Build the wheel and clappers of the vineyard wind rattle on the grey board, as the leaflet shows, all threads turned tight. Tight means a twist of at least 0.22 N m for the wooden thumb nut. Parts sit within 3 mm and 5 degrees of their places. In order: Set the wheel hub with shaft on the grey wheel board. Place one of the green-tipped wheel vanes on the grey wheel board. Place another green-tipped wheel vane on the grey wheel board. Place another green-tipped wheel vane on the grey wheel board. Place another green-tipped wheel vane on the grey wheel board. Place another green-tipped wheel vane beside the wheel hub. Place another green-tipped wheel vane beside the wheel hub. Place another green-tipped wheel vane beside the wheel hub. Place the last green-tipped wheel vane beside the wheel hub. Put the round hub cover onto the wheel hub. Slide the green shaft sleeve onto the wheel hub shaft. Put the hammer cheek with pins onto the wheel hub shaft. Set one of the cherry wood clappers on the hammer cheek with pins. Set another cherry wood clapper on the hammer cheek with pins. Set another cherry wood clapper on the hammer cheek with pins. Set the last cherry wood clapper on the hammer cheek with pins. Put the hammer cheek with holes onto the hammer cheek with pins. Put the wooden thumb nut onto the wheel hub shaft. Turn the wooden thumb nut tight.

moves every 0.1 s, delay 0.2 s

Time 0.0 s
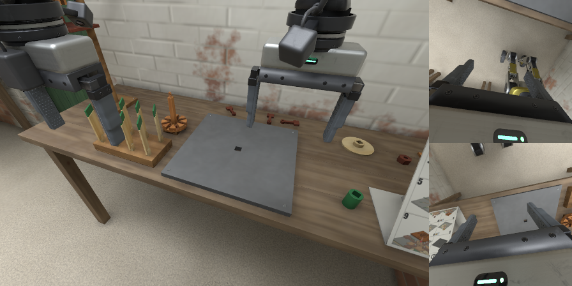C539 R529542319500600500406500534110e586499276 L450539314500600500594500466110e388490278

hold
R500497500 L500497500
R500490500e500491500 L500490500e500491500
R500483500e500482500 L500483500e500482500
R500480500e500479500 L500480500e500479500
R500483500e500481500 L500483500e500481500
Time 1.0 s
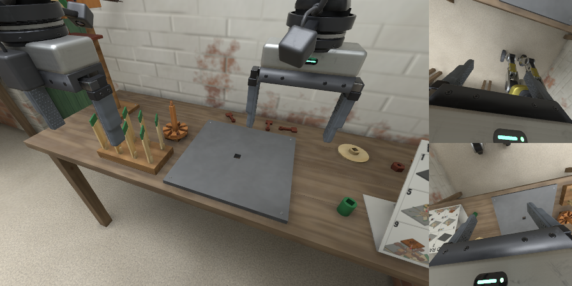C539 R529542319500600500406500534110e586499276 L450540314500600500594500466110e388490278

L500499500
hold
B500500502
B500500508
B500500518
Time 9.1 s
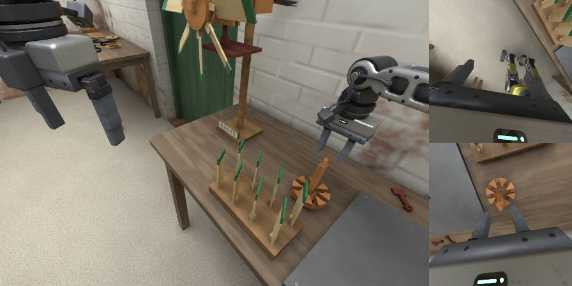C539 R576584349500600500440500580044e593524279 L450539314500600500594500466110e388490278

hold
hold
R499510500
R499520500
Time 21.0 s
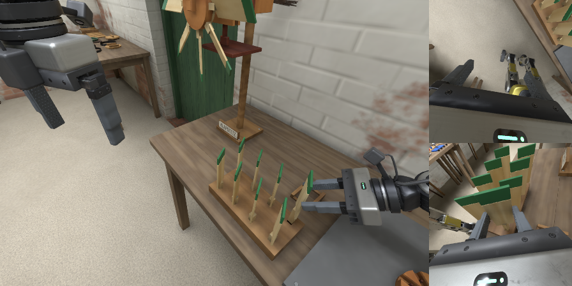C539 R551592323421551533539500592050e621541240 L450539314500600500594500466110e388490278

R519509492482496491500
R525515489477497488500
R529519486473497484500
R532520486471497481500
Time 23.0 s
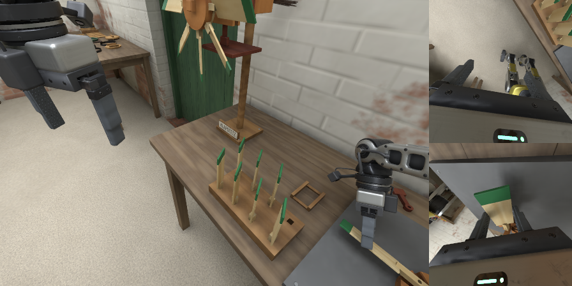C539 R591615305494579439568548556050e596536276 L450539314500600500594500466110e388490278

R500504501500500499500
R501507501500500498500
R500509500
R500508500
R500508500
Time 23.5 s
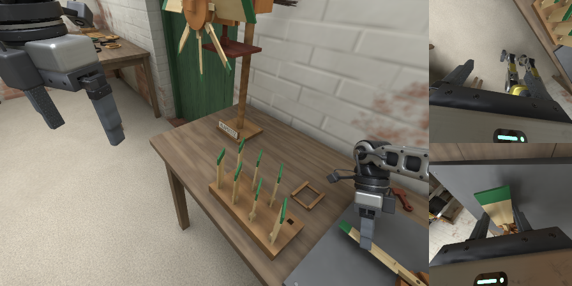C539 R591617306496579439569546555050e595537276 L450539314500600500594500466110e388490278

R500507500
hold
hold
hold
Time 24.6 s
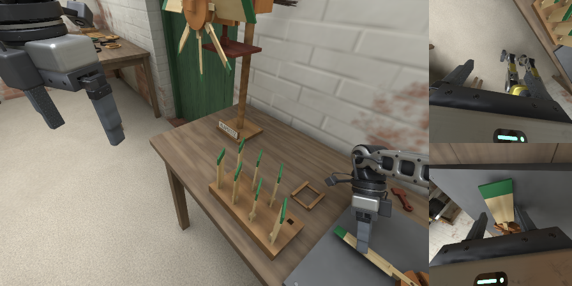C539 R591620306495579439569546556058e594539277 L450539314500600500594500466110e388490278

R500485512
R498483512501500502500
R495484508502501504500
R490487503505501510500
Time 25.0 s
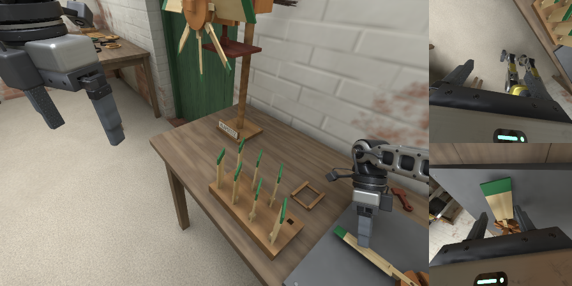C539 R591616308495579439569546555058e593539278 L450539314500600500594500466110e388490278

R483489499508501516506
R476490497512502522500
R471490497516502526500
R469489497520502528500
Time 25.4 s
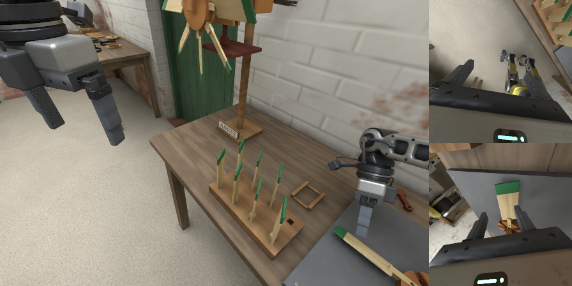C539 R586610310483582446562552558058e598534275 L450539314500600500594500466110e388490278

R467488497522503529500
R467489496524503528500
R468489496526504526500e524511456
R468489497527505525500e519513457
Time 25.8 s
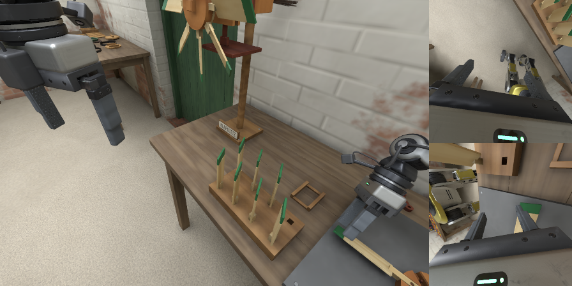C539 R573605309447580471542554573064e613534259 L450539314500600500594500466110e388490278

R469489497528506523500
R470490497528507521500
R472490497527507519500
R476491498524507515500
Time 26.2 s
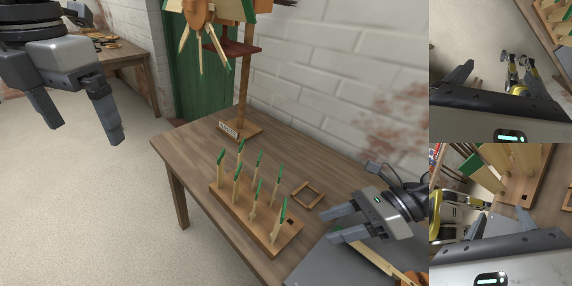C539 R559600307420560505531533589064e621540240 L450539314500600500594500466110e388490278

R481493499520507511500
R485495499514506508500
R489497500509504505500
R494499500505501503500
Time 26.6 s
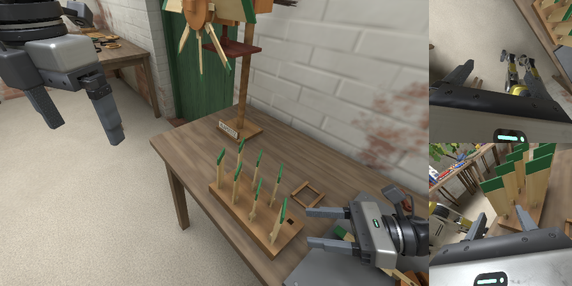C539 R548596307411533532536507593064e622550228 L450539314500600500594500466110e388490278

R498500500502500501500
hold
hold
hold
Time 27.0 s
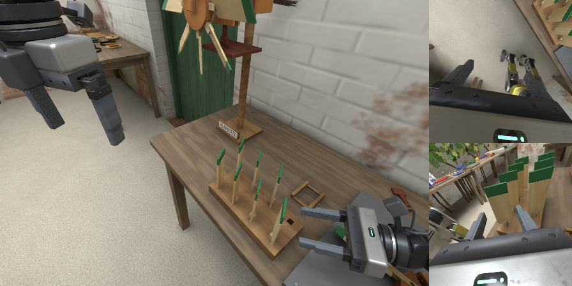C539 R545595307411526537539500592064e621553225 L450539314500600500594500466110e388490278

R493502503
R485505506500501500500
R482506507
R483505506
R487504506
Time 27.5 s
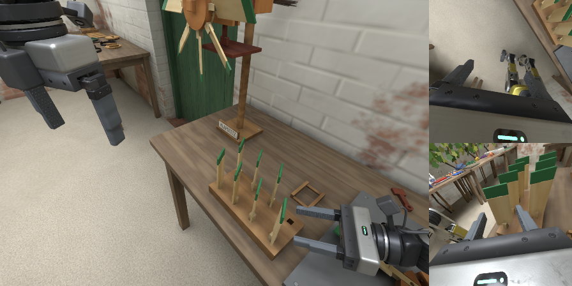C539 R543596308411526538539500592064e620554228 L450539314500600500594500466110e388490278

R490503505
R494501502
hold
R500500500
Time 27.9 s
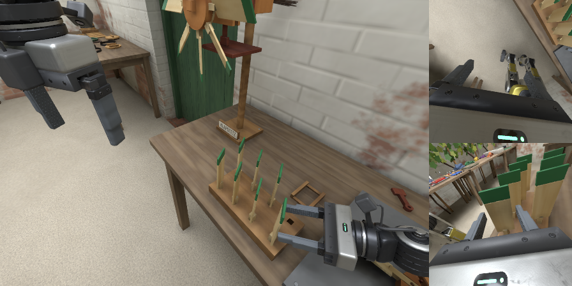C539 R535598311411526538539500592064e618557232 L450539314500600500594500466110e388490278

R500500500500500500460
R500500500500500500460
R500500500500500500460
R500500500500500500490
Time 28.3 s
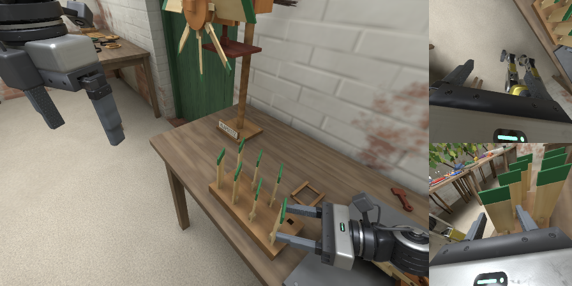C539 R535598311411526538540500592056e618557232 L450539314500600500594500466110e388490278

R500500500500500500490
R500500500500500500490
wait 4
R500490500
R500479500
R500475500e506484500
R500476499e506483500
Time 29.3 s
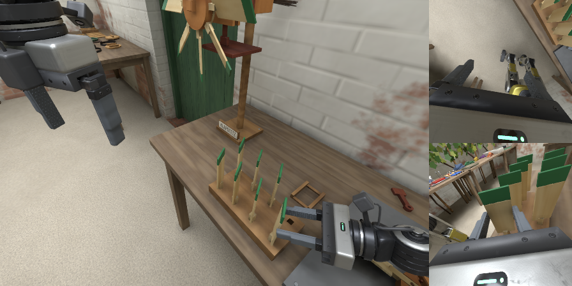C539 R535596311411526538540500592050e619557232 L450539314500600500594500466110e388490278

R503485497501499496500
R506495493501498490500
R510503489501496483500
R513508484502494477500
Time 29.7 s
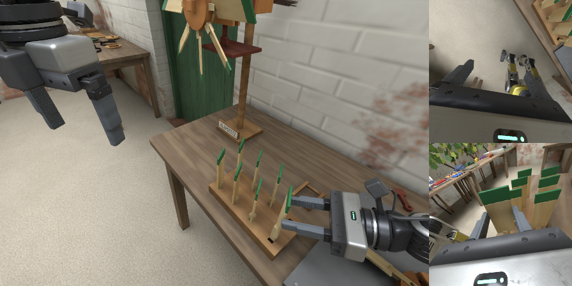C539 R536587310412528538539498592050e621549232 L450539314500600500594500466110e388490278

R517512479502491472500
R520514476501488468500
R523515474500486466500
R525516473499484466500
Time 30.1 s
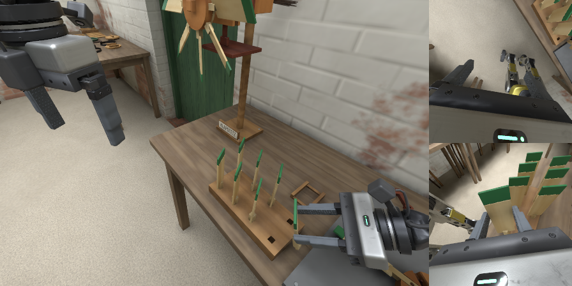C539 R541590303423555531528485595050e624535231 L450539314500600500594500466110e388490278

R526517472497483467500e496475512
R527517470495482468500e496483513
R528517469493480469500e495492516
R529517468492480470500e494495519
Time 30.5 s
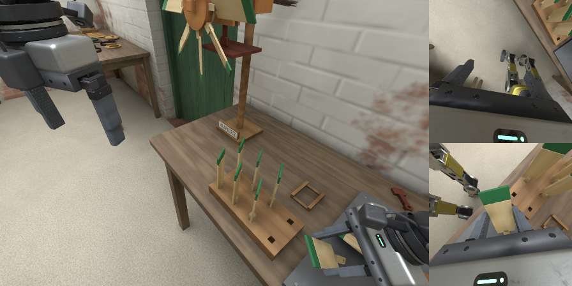C539 R552597291454587516495480598050e624522234 L450539314500600500594500466110e388490278

R530517466490480471500e493501521
R530517465488480473500e494510520
R531516465486481475500e494518518
R530516466485482477500e494522517
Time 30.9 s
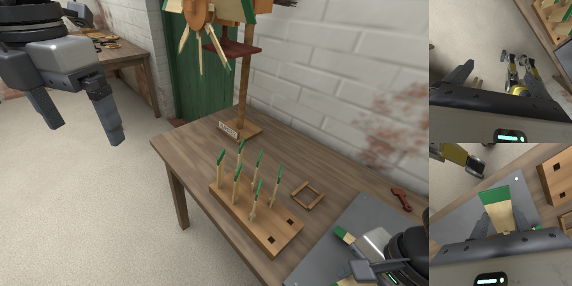C539 R563604278490600499465497594050e621520241 L450540314500600500594500466110e388490278

R526515470487485481500e495521514
R521513475489489485500e495521509
R515510482492493490500e499516503
R509507489495496495500
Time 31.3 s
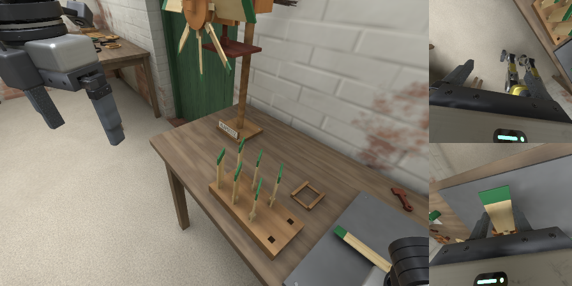C539 R578611262532593481446535576050e619528248 L450539314500600500594500466110e388490278

R505505495498498497500
R502503498499499499500
R501501499
hold
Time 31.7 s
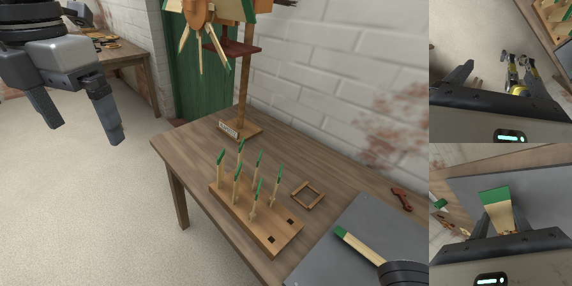C539 R582615257543587476444546569050e619533249 L450539314500600500594500466110e388490278

hold
hold
hold
R500504501501501499500
R500508502
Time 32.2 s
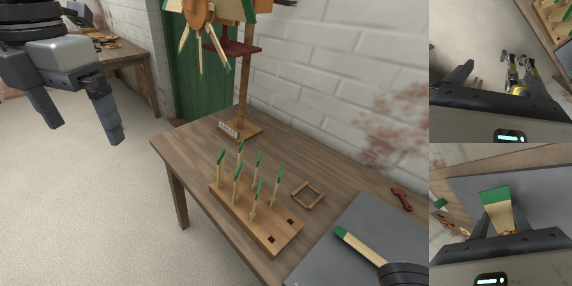C539 R583615256544587476444547568050e619533249 L450539314500600500594500466110e388490278

R499509501
R499508500
R500508500
R500507500
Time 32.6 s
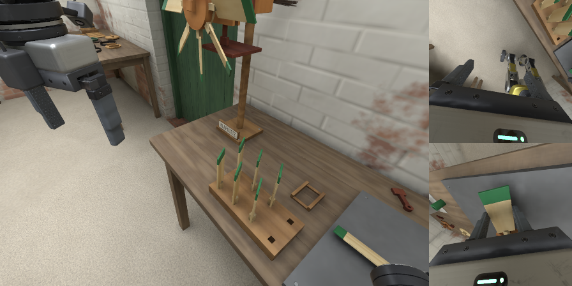C539 R583618257544586476445547569050e618535250 L450539314500600500594500466110e388490278

R500504500
hold
hold
hold
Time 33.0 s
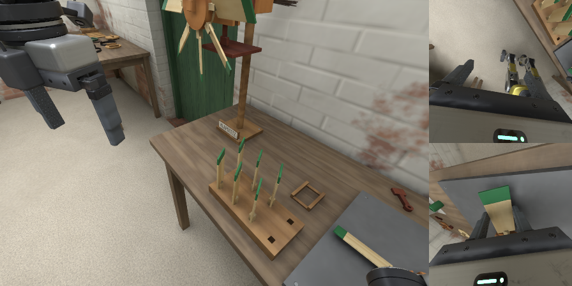C539 R583621257544586476445547569050e617536251 L450539314500600500594500466110e388490278

hold
R500499500500500500510
R500498500500500500508
hold
R499498500
R496491502
R492484505
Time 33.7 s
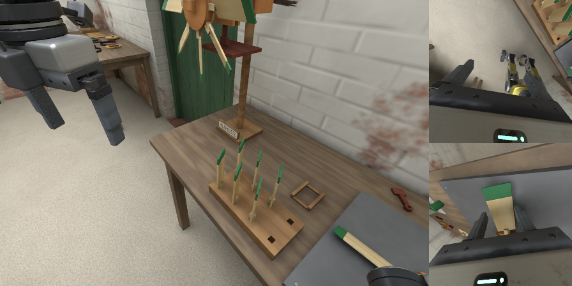C539 R583620257544587476445547569058e617536251 L450539314500600500594500466110e388490278

R491485509500501502500
R492490512498503504500
R493495516496506508500
R492498520494509514506
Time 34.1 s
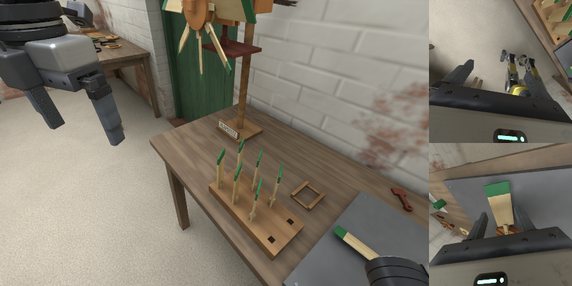C539 R580616258544587476445547569058e617534252 L450539314500600500594500466110e388490278

R489498522493513520500
R487496525493516525500
R485495527495517528500
R484493529497519528500
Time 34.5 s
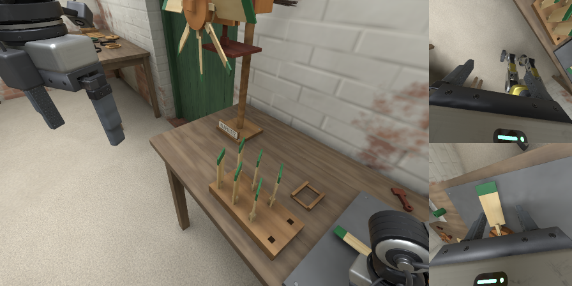C539 R576613267520591464446541573064e618532250 L450539314500600500594500466110e388490278

R484491531498520528500
R484490532499520528500
R484490533501522528500
R485488535502523527500
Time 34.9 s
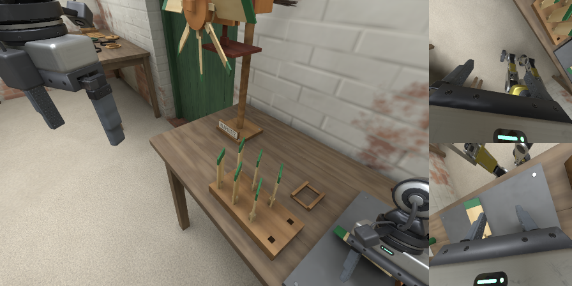C539 R569610280470587460455524586064e620535245 L450539314500600500594500466110e388490278

R485487538503523525500
R485486541504524524500
R486485544505525522500e498514497
R488484546505525521500e497513498
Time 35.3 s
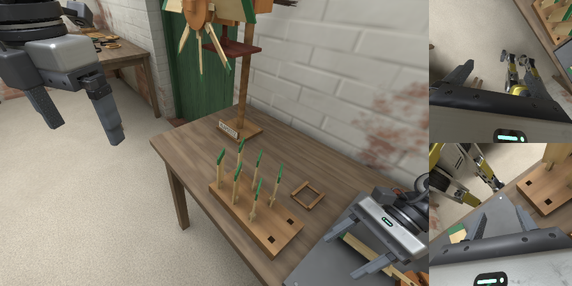C539 R563606294432569477476509597064e620542242 L450539314500600500594500466110e388490278

R488484548504524519500
R489486547503523516500
R488489541503519512500
R487493533502514508500
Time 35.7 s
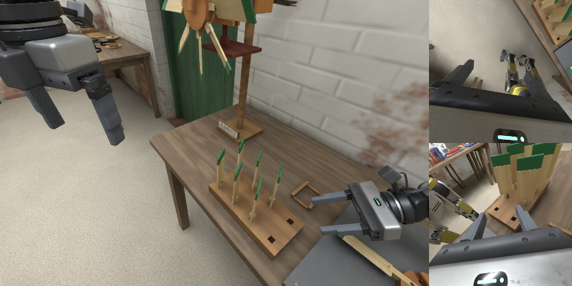C539 R557598317410540516517500599064e618549242 L450539314500600500594500466110e388490278

R486498521501508504500
R488501510501503502500
R493501503
hold
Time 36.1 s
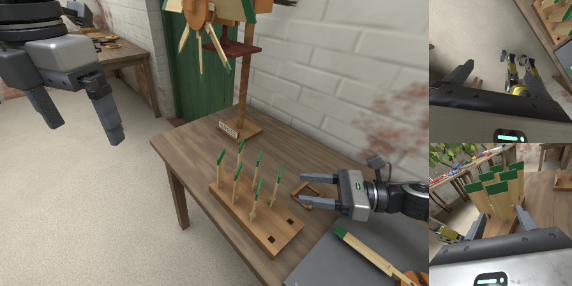C539 R552595332411527537538500592064e615555245 L450539314500600500594500466110e388490278

R499500500500500500500
hold
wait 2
R492502502500501500500
R485504505
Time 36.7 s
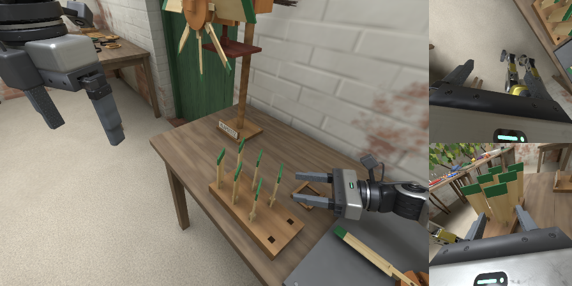C539 R550595333411526538539500592064e614556246 L450539314500600500594500466110e388490278

R482506507500501500500
R483506507
R486505506
R490503505
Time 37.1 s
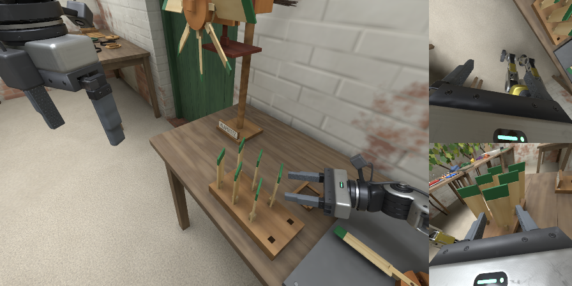C539 R545597335411526539540500592064e612558248 L450539314500600500594500466110e388490278

R494501502
hold
R500500500
R500500500500500500460
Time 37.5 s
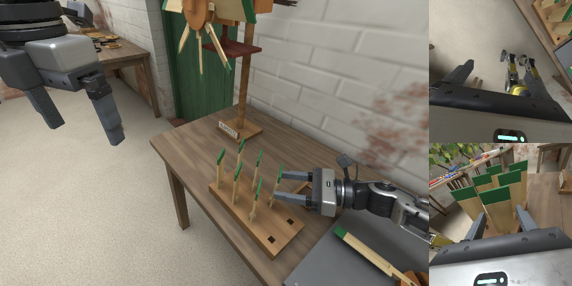C539 R540598337412526539540500592064e610559251 L450539314500600500594500466110e388490278

R500500500500500501460
R500500500500500501460
R500500500500500500490
R500500500500500500490
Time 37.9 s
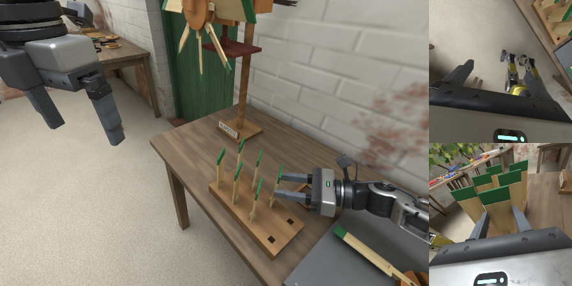C539 R540598337411525539540500591050e610559251 L450539314500600500594500466110e388490278

R500500500500500500490
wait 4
R500490500
R500479500
R500474500e508483500
R501476500
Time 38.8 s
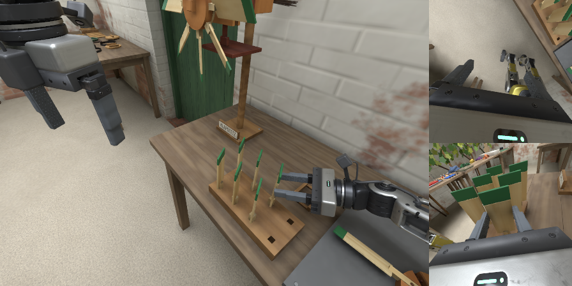C539 R540596337411525539540500591050e611559250 L450539314500600500594500466110e388490278

R507483499496501500500
R515492497491503500500
R524498494485505501500
R532502491479507500500
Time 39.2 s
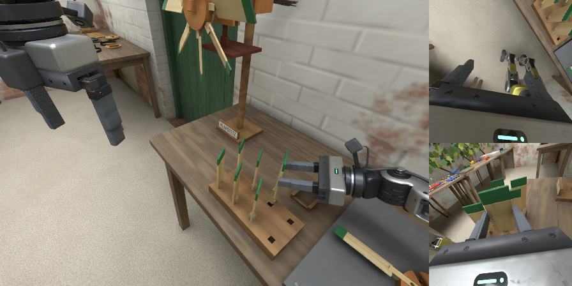C539 R542587336412527539541503591050e614552250 L450539314500600500594500466110e388490278

R541505488474509500500
R548508486471512500500
R552510485470514500500e510475485
R554511484470516500500
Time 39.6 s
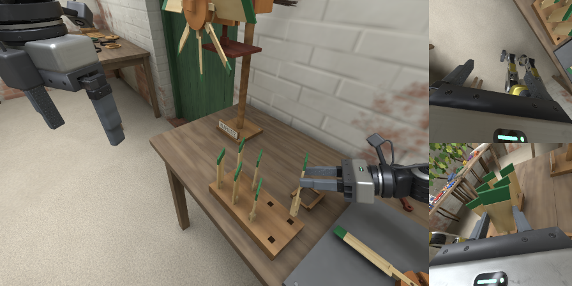C539 R553587333415536539549525584050e619543245 L450539314500600500594500466110e388490278

R554512484470517500500
R553514484471517499500
R553514483473518499500
R554514482474520499500
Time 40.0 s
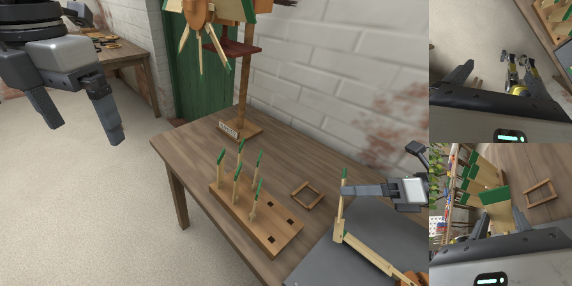C539 R579592325425555536566560546050e623534239 L450539314500600500594500466110e388490278

R554515482476521498500e502491496
R554515482477521498500e501492501
R554516482478521498500
R553518481479521498500
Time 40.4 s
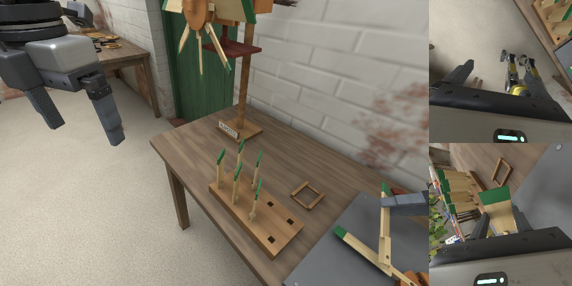C539 R600598318434568533573569504050e624530236 L450539314500600500594500466110e388490278

R551519481481521497500
R546519481484520497500
R537519483487517497500
R528518485490513498500
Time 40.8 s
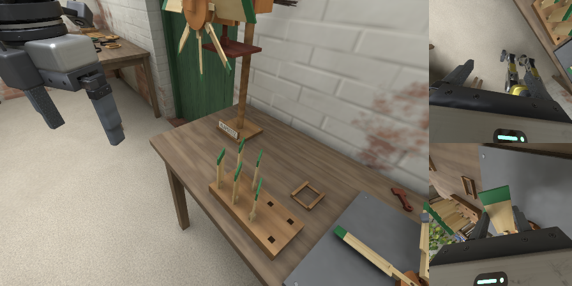C539 R627606309448581527567558454050e623531237 L450539314500600500594500466110e388490278

R516514489495508499500
R506509494498503499500
R502506496499501499500
hold
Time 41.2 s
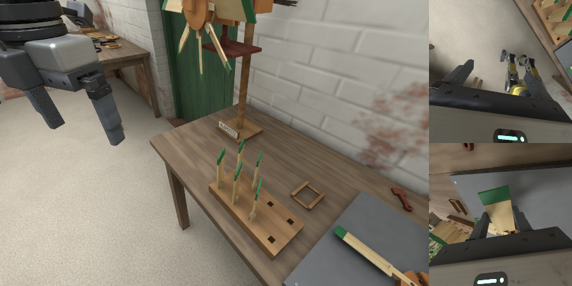C539 R639613302455586524556548433050e622534239 L450539314500600500594500466110e388490278

hold
R500500500
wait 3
R500504500498501500500
R500507499498502501500
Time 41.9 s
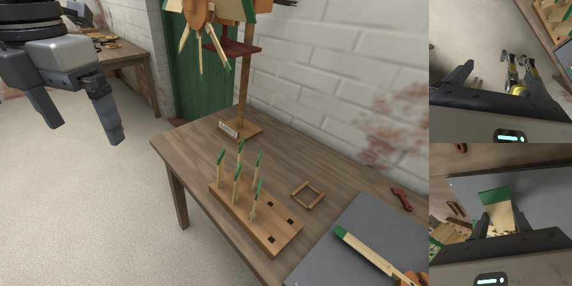C539 R640615301456587524556547432050e622535239 L450539314500600500594500466110e388490278

R500507500
R500506500
R499506500499500500500
R500507500
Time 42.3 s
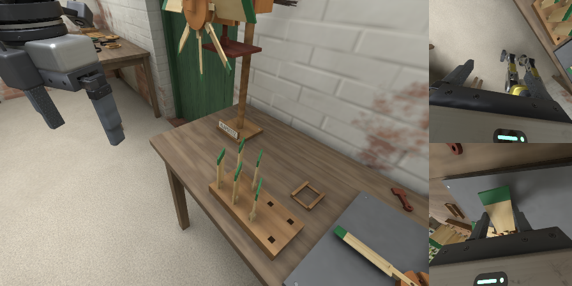C539 R640617301456587523555547430050e622537240 L450539314500600500594500466110e388490278

R500506500
R500505500
hold
R500501500
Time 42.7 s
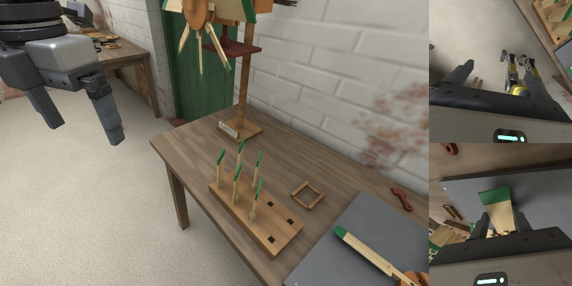C539 R640620301456587522555546430050e621539242 L450539314500600500594500466110e388490278

hold
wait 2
R500499500500500500510
R500498500500500500508
hold
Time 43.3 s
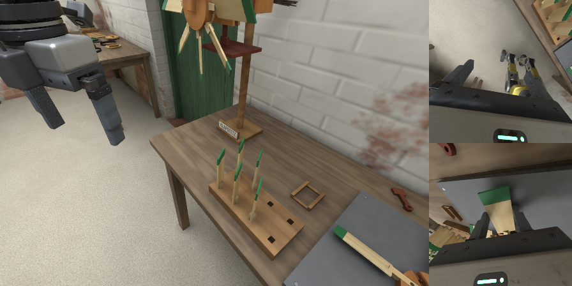C539 R640621301456587522555546430050e621539242 L450539314500600500594500466110e388490278

R501498499
R505491498
R508484496
R505483496501499500500
